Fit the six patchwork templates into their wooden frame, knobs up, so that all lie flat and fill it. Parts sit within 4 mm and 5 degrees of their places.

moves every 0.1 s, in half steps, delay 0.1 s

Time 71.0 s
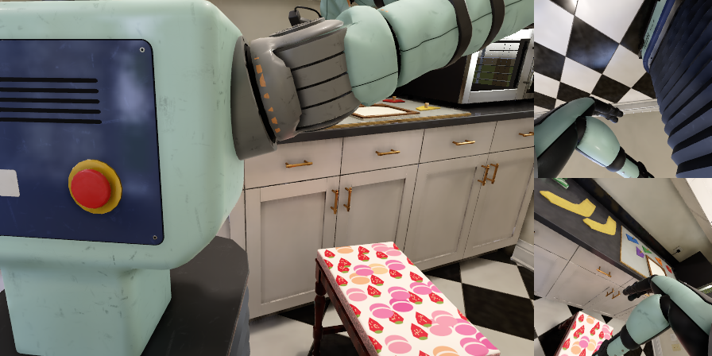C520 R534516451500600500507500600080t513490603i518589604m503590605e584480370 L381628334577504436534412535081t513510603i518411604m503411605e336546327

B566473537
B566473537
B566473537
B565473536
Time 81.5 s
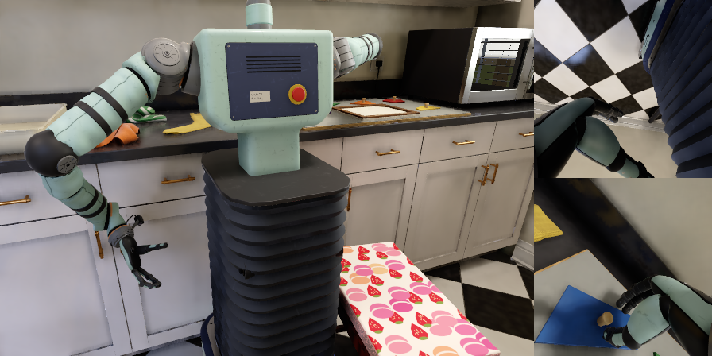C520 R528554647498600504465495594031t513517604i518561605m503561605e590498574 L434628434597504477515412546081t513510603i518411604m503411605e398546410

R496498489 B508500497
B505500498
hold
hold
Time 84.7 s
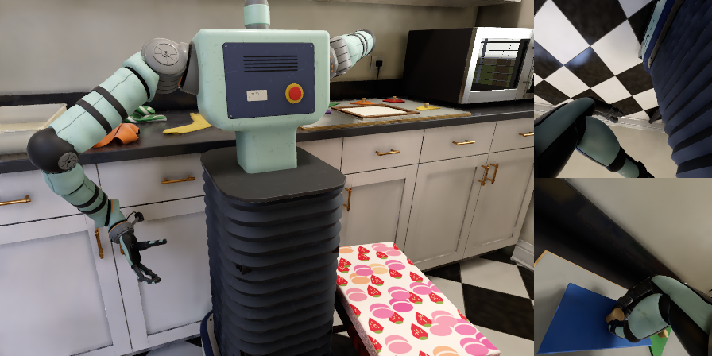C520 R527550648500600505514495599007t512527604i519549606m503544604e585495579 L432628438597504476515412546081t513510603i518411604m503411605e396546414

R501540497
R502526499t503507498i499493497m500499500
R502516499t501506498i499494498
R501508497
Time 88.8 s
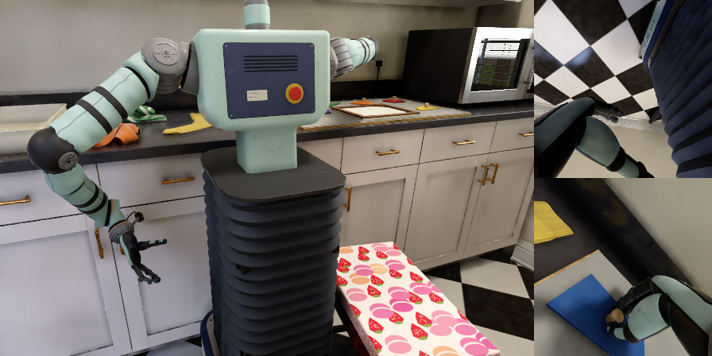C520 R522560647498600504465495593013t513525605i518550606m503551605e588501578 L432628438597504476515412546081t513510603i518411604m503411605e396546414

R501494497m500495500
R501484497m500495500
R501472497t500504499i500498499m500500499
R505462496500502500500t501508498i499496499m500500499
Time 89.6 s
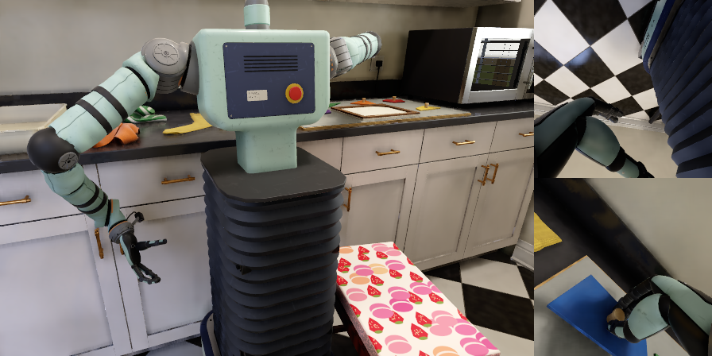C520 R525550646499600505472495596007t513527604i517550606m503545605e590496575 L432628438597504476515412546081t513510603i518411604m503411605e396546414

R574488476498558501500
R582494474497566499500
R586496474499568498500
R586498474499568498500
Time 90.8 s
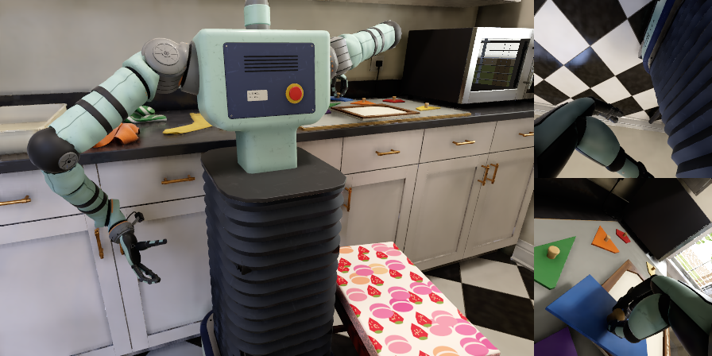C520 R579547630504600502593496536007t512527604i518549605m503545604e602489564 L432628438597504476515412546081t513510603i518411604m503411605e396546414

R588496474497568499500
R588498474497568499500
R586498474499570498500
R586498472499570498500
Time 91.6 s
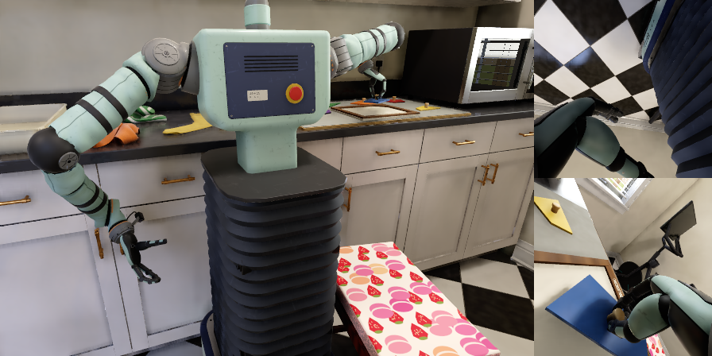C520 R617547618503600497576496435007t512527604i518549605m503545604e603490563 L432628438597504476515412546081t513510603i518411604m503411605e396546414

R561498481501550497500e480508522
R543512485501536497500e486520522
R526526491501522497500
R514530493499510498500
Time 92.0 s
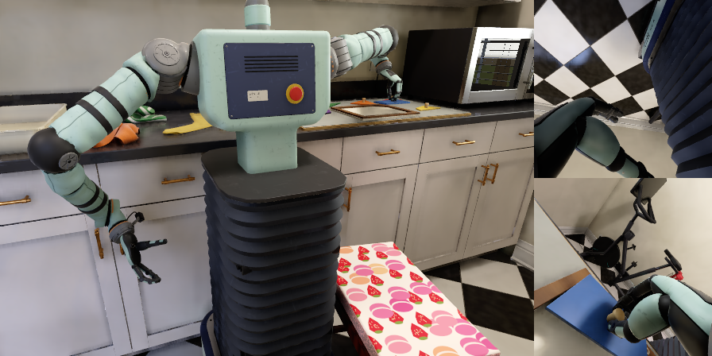C520 R631549615501600496546496411007t512527604i518549605m503545604e600493567 L432628438597504476515413546081t513510603i518411604m503411605e396546414

R505526496
R499514498
hold
hold
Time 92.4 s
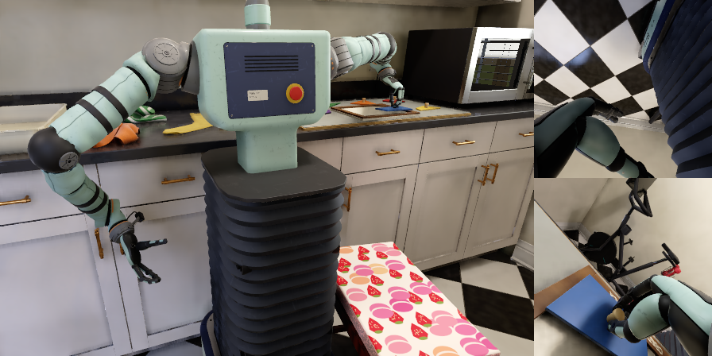C520 R633555614502600496542495409007t512527604i518549605m503545604e599497569 L433628438597504476515413546081t513510603i518411604m503411605e396546414

hold
hold
R497496499
hold
hold
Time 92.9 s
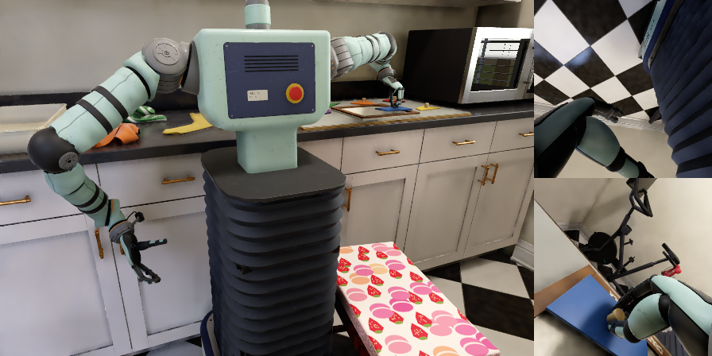C520 R633555614502600496542495409007t512527604i518549605m503545604e599497569 L432628438597504476515413546081t513510603i518411604m503411605e396546414

hold
R496496495501504497500
R494498494502508495500
R494502496502506495500
R497504497501504497500
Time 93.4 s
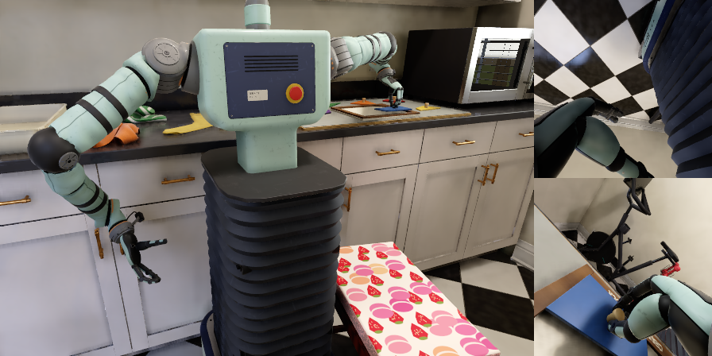C520 R632555614504600497539495408007t512527604i518549605m503545604e600497568 L432628438597504476515413546081t513510603i518411604m503411605e396546414

R499504498
R499506498
R499504498
R499502496
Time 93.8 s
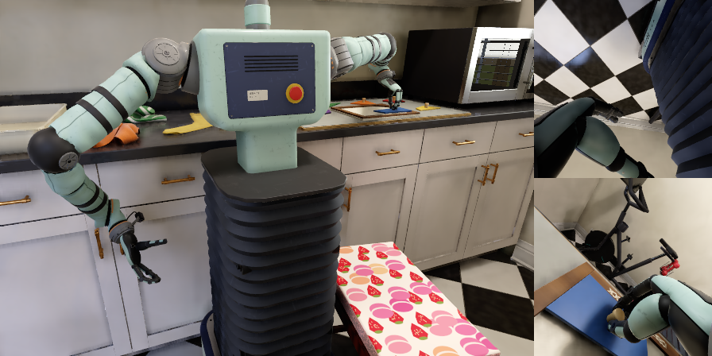C520 R632557614505600497537495407007t512527604i518549605m503545604e600498568 L432628438597504476515413546081t513510603i518411604m503411605e396546414

R502500495
R506498494
hold
R503498497
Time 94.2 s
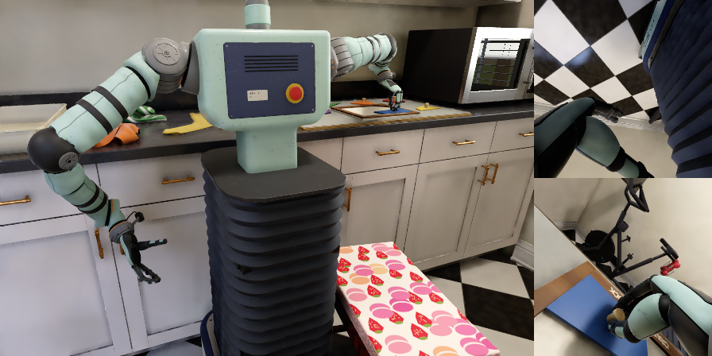C520 R632558613505600497537495407007t512527604i518549605m503545604e600498568 L432628438597504476515413546081t513510603i518411604m503411605e396546414

R501500497
R501502497
hold
hold
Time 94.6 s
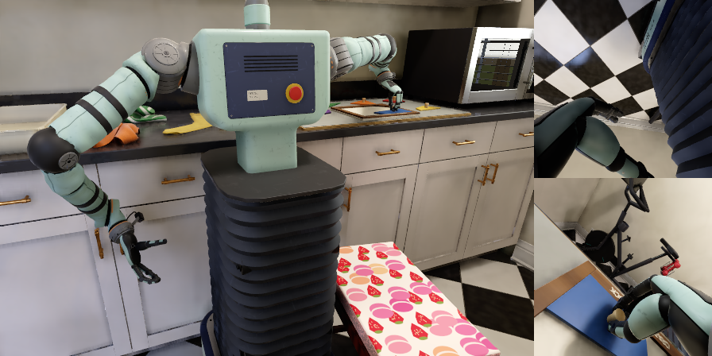C520 R633558613505600497538495407007t512527604i518549605m503545604e600499568 L432628438597504476515413546081t513510603i518411604m503411605e396546414

hold
Rt501503499i500497499
R501496497t499500500i500499500
Rt500499500i500501500m500501500
R499494498t500499500i500502500m500502500
Rt501498500i500503500m500503500
R499494496t501498500i500503500m500503500
R499494496t501493500i500509500m500512501
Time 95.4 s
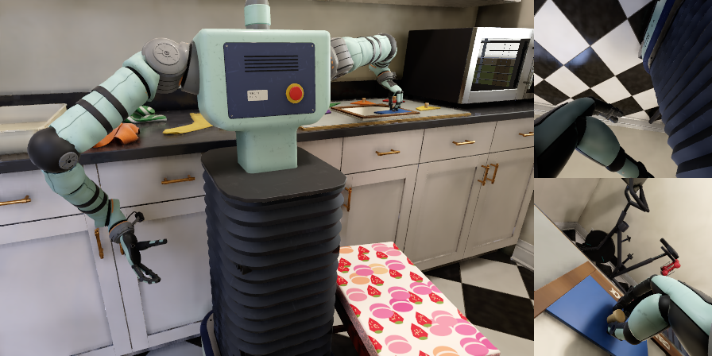C520 R633558613505600497537495407011t511524605i518550605m503547604e600499568 L432628438597504476515413546081t513510603i518411604m503411605e396546414

R499490498t501492500i500510500m500513501
R499476498m500511500
R499462498t500498500
R496460501500498500500m500502500
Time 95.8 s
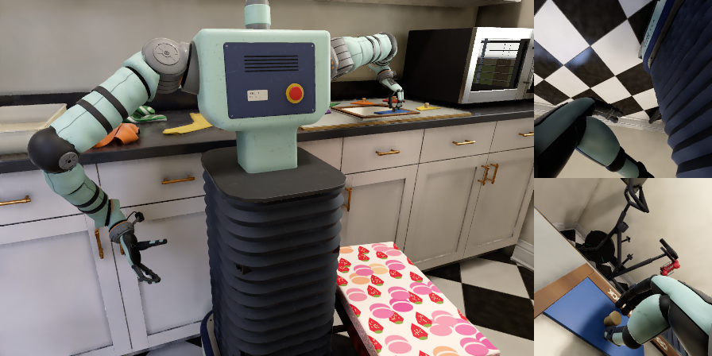C520 R633556613505600497538495407030t513517605i518560605m503559605e600497568 L432628438597504476515413546081t513510603i518411604m503411605e396546414

R493466505500492500500
R480476515500480500500
R467484526500466500500
R454490537500452500500
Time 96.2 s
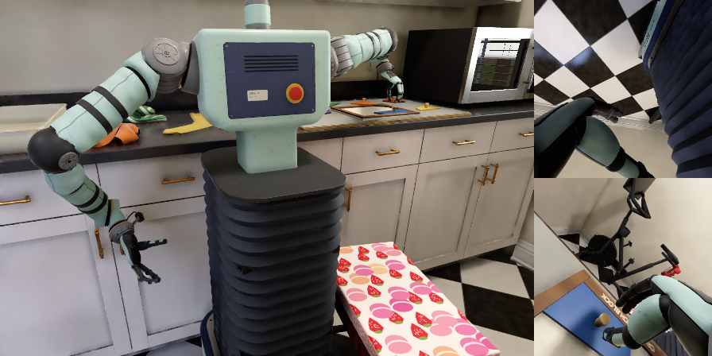C520 R630549615505600497545495411032t513517605i518561605m503561605e600493567 L432628438597504476515413546081t513510603i518411604m503411605e396546414

R442494548500442500500
R438496553500436500500
R437496556499432503500
R435496556499432503500
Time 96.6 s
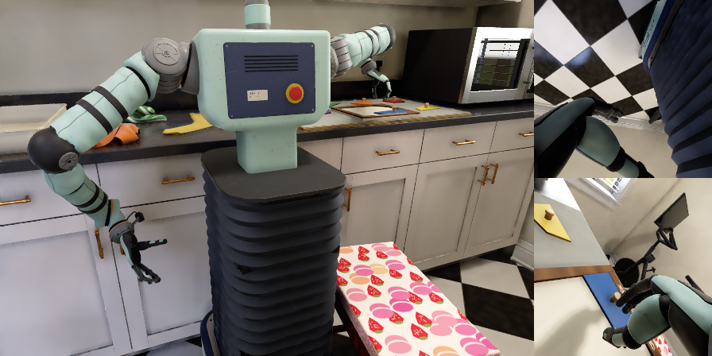C520 R619548626506600499578495437032t512517605i518561605m503561605e598491568 L432628438597504476515413546081t513510603i518411604m503411605e396546414

R434496555500432500500
R434496555501432502500
R435496556501432502500
R435498556500432500500
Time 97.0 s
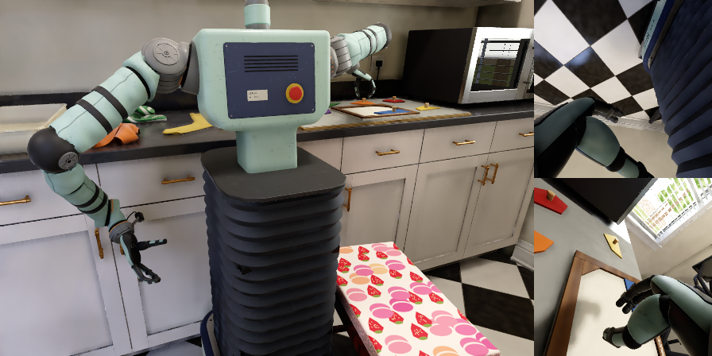C520 R604548639505600501599495486032t512517605i518561605m503561605e595490571 L432628438597504476515413546081t513510603i518411604m503411605e396546414

R437498556500432500500
R437496556501432502500
R437498556501432502500
R437502556501432502500
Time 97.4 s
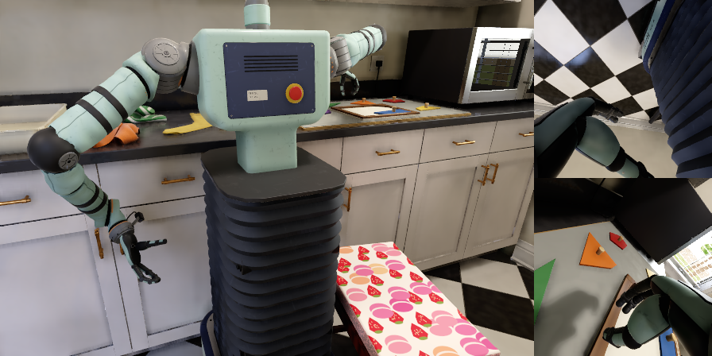C520 R589548652504600502592495538032t512517605i518561605m503561605e592491573 L432628438597504476515413546081t513510603i518411604m503411605e396546414

R439506555500434500500
R449512547502442499500
R458516538503452501500
R471518525501466502500
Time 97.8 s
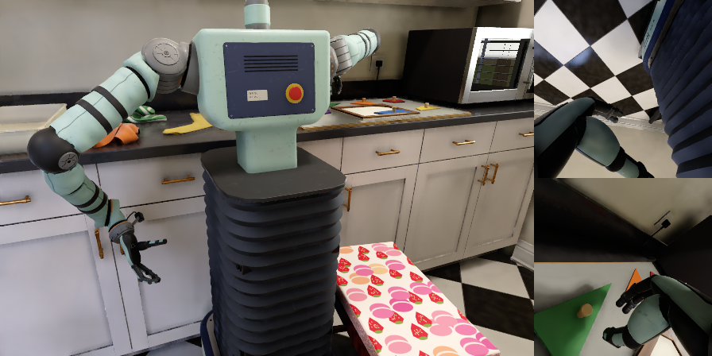C520 R576550665504600503563495577032t512517605i518561605m503561605e588495577 L432628438597504476515413546081t513510603i518411604m503411605e396546414

R486514515501480502500
R496508506
hold
hold
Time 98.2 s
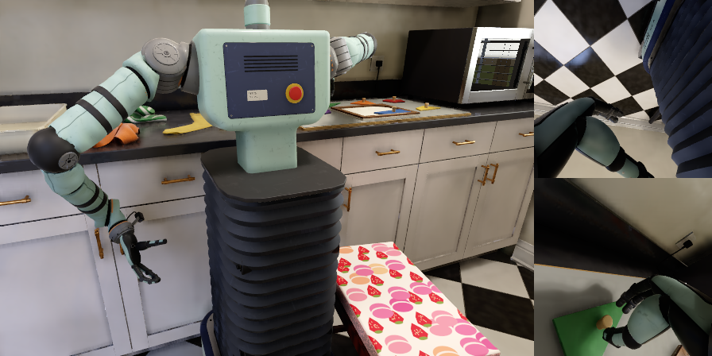C520 R571554669502600503549496587032t512517605i518561605m503561605e586498578 L432628438597504476515413546081t513510603i518411604m503411605e396546414

hold
hold
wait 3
R501514497t500506500i500495500m500495500
R502532499
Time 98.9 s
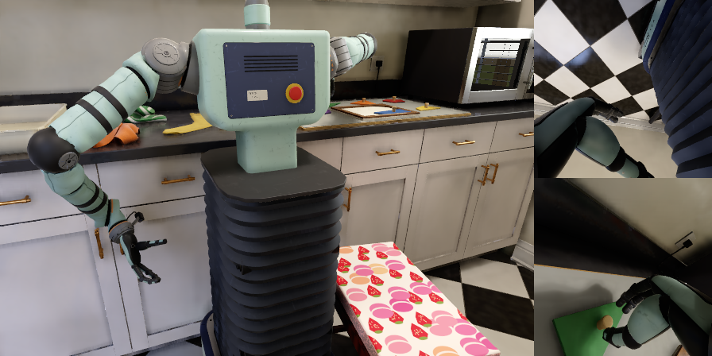C520 R571554669502600504549496587031t512517605i518561605m503561605e586498578 L432628438597504476515412546081t513510603i518411604m503411605e396546414

R502530499t500506500i500495500m500495500
R499518498502498499500t500505500i500495500m500495500
Rt500504500i500495500m500495500
R501498497500500500500t500504500i500495500m500495500
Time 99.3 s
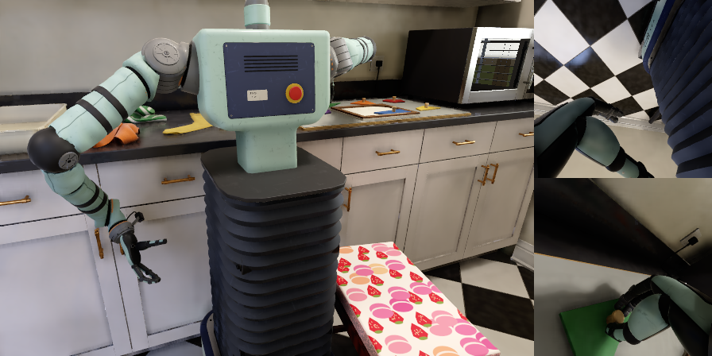C520 R571560669502600504548495587017t513524605i518554605m503554605e586501579 L432628438597504476515413546081t513510603i518411604m503411605e396546414

Rt500505500i500495500m500495500
Rt500505500i500495500m500495500
Rt500500499i500499500m500495500
Rt500499499m500495500
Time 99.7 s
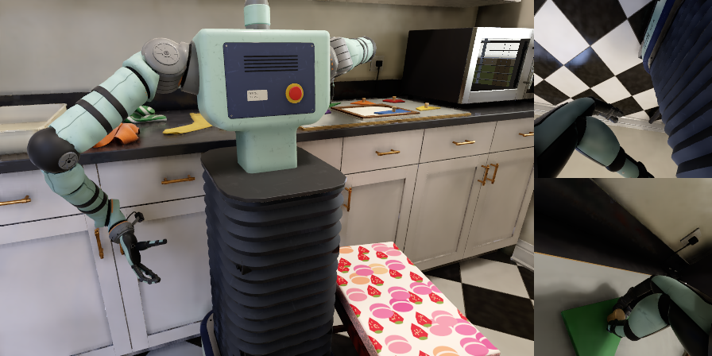C520 R571560669502600504549495587009t512527605i518551606m503548605e586501579 L432628438597504476515413546081t513510603i518411604m503411605e396546414

R499486498m500494499
R499472496t500504499i499496499m500500499
R497460491500498500500t501508498i499495498m500501499
R492452484500492500500t501506499i500496499m500501500
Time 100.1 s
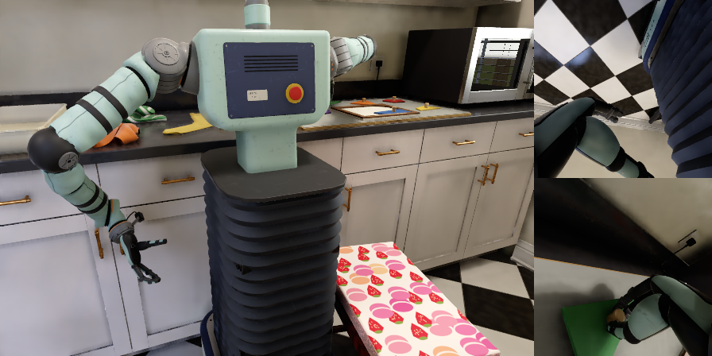C520 R571557669502600504548495587008t512526604i518550606m503545605e586499578 L432628438597504476515413546081t513510603i518411604m503411605e396546414

R479452465500482500500i500496499m500499499
R463460441500472500500
R448474418500460500500t500505499i499495498m500498499
R436488402498450501500t500506499
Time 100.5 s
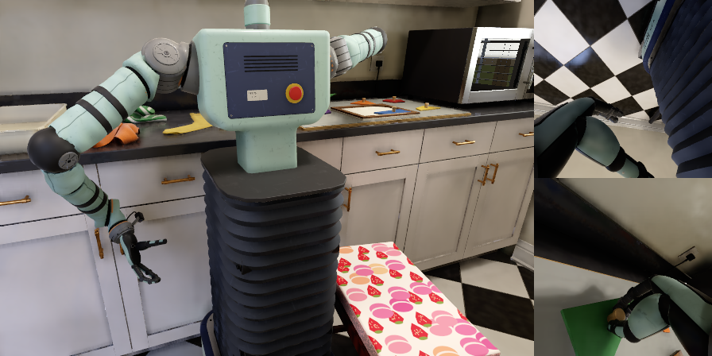C520 R565548659502600505533494594007t513527604i518550606m503545604e593493573 L432628438597504476515413546081t513510603i518411604m503411605e396546414

R431496393498446501500t501507498i500494498
R428498390498446501500
R428498390496444501500
R428498391496444501500
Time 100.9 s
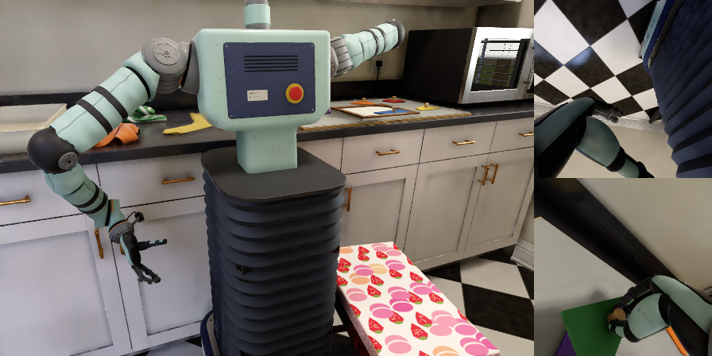C520 R549547636501600506493494600006t512528604i518550605m503545604e604489562 L432628438597504476515412546081t513510603i518411604m503411605e396546414

R432498397496448501500
R439500405496452501500
R453510425498462501500
R468522452499474503500
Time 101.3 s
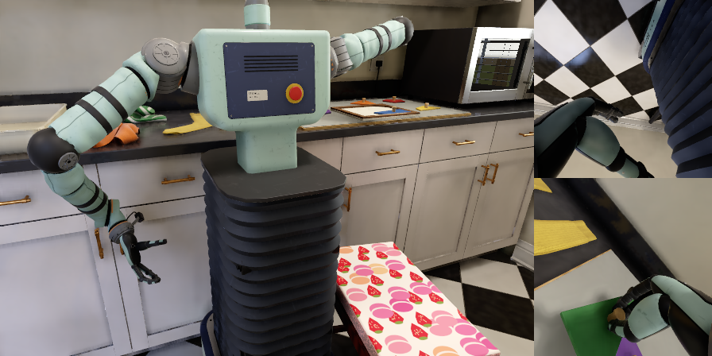C520 R535548615499600505457495590006t512528604i519550605m503545604e608487556 L432628438597504476515412546081t513510603i518411604m503411605e396546414

R483536474499486503500
R494546489
R499540496498498501500
R501528497
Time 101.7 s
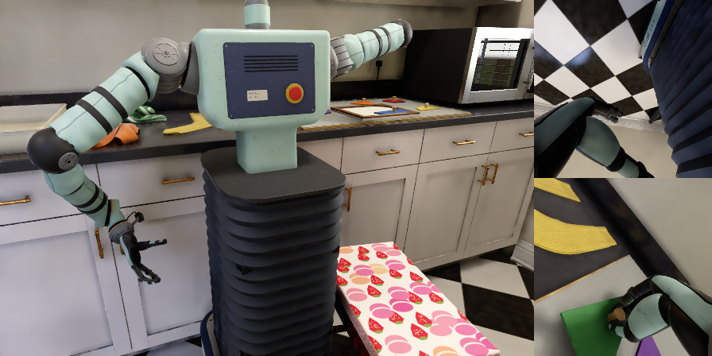C520 R532557610498600504449495586006t512528604i519550605m503545604e608489557 L432628438597504476515412546081t513510603i518411604m503411605e396546414

R501514497
R501506497
hold
R499498498
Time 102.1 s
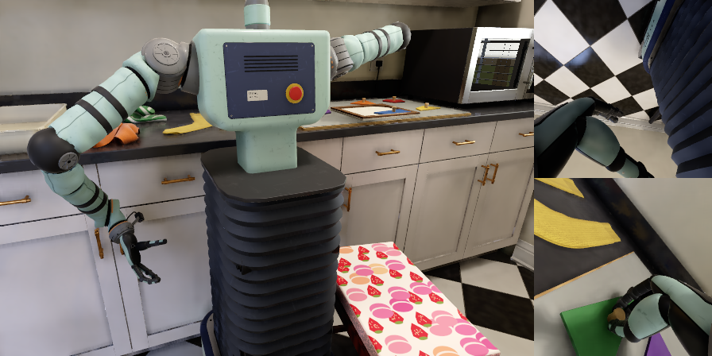C520 R532560610498600504449495586006t512528604i519550605m503545604e607490558 L432628438597504476515412546081t513510603i518411604m503411605e396546414

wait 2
Rt501505499i499495499m501500500
Rt500502500i500498500m501500500
R501494497t500499500i500501500m500501500
Rt500499500
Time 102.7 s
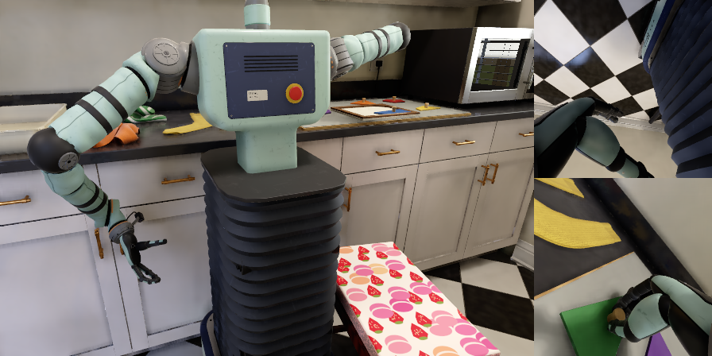C520 R532560610498600504448495586008t512527604i519550606m504545605e607491558 L432628438597504476515412546081t513510603i518411604m503411605e396546414

R501494497t500498500i500502500m499502500
R502494499t500498500i500502500m499503500
R500494500t500495500i500506500m500508500
R499490498t501489500i500510500m500514501
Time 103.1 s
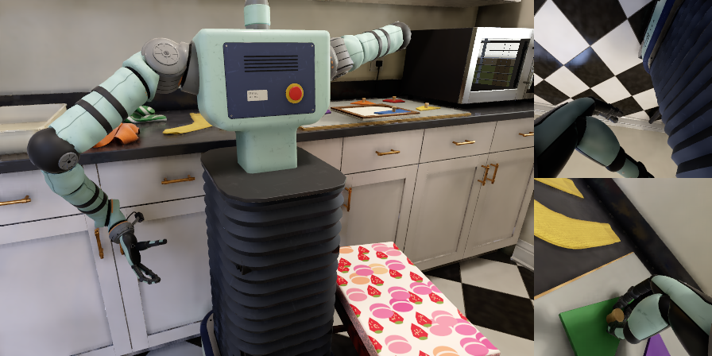C520 R532560610498600504449495586013t512525605i519553606m503548605e607490558 L432628438597504476515412546081t513510603i518411604m503411605e396546414

R501476497t501485500i499514500m500517501
R501462497t500482500i499517500m500519501
R501468497t500482500i499518499m500519500
R501478497t500482499i500518499m501519499
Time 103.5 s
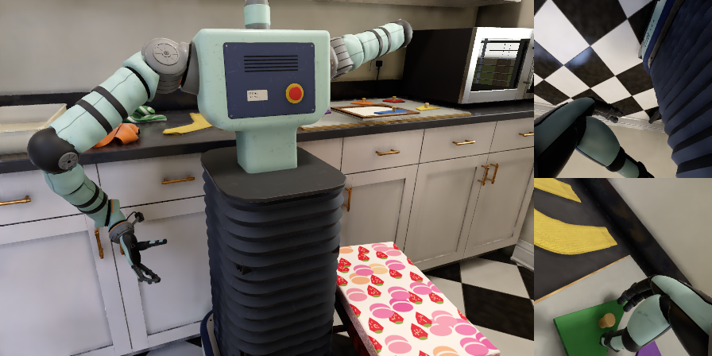C520 R532554610498600504449495586049t512508605i518570606m503569606e608489557 L432628438597504476515412546081t513510603i518411604m503411605e396546414

R505480502498504501500t500484498i500514499m501518499
R511476509499508503500i500509499
R529476524496516506500t500495499i500505499m500506500
R548480540493528511500
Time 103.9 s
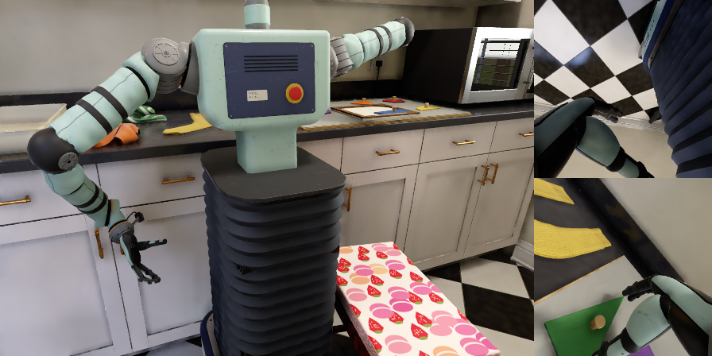C520 R534550612496600503453496588080t512490603i518588605m504589605e608487555 L432628438597504476515412546081t513510603i518411604m503411605e396546414

R567486557493540515500
R583492573492548520500
R591496579493554523500
R596498581495556523500
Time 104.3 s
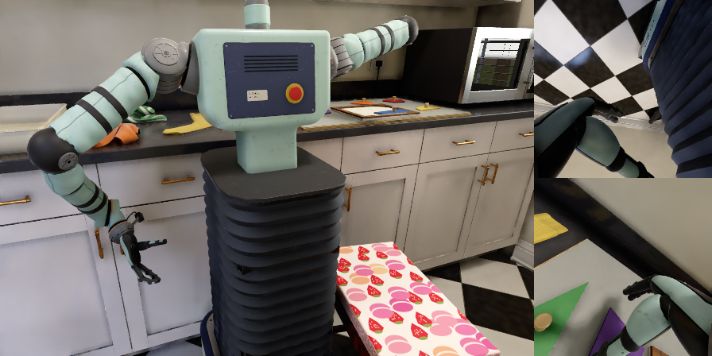C520 R549548626483599499483498599080t512489603i518589604m504590605e610486552 L432628438597504476515412546081t513510603i518411604m503411605e396546414

R596498581498556524500
R593498580502556525500
R593498580504558524500e489506518
R593498578506558523500
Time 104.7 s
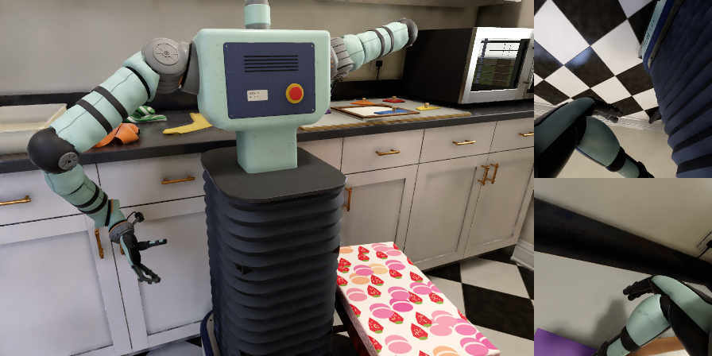C520 R569549644466594508526501597080t512489603i518589604m504590605e610488553 L432628438597504476515412546081t513510603i518411604m503411605e396546414

R593502578510556522500
R590512575511556519500
R579518568512550517500
R566524555513542512500
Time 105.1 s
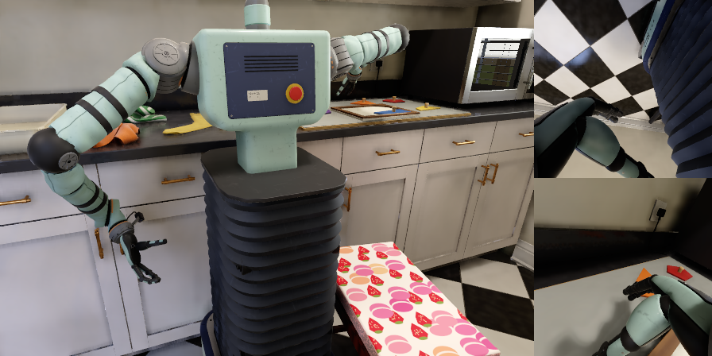C520 R589550662458586530563504578080t512489603i518589604m504590605e607492559 L432628438597504476515413546081t513510603i518411604m503411605e396546414

R547524537509530507500
R526518521508518504500
R511510509
hold
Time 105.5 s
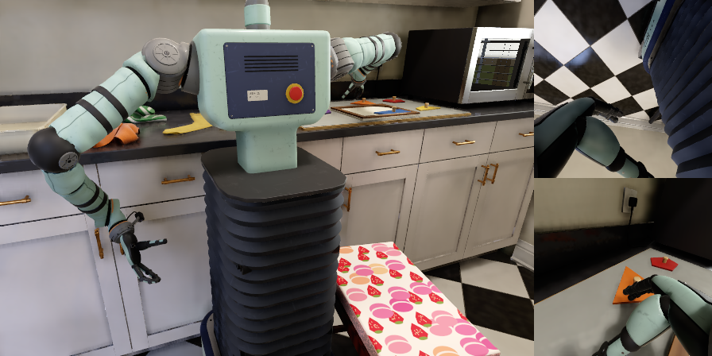C520 R598555670460581542576504565080t512489603i518589604m504590605e603498565 L432628438597504476515413546081t513510603i518411604m503411605e396546414

hold
R499496498500502500500
hold
hold
